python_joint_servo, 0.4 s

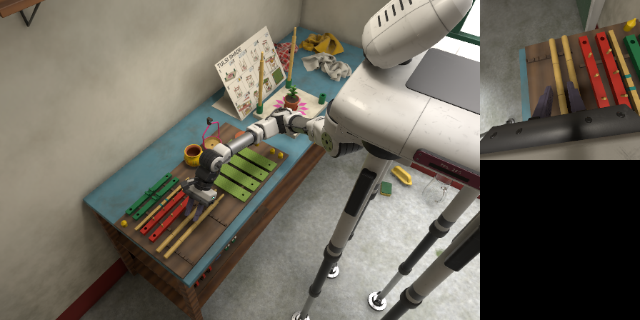R joints 33 59 -95 117 -116 64 -9, 594 342 93, 0 58 -81, 100 1 1, 28. Torso joints 683. Base. Camera 53 775 1189, 38 -52 -76, -81 -59 -1
arm.servo_j([0.581, 1.025, -1.662, 2.036, -2.016, 1.119, -0.156])
arm.gripper.move(0.028)
torso.move(0.683)
base.move(0.000, 0.000, 0.000)

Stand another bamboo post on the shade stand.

arm.servo_j([0.553, 0.957, -1.687, 1.983, -2.071, 1.028, -0.158])
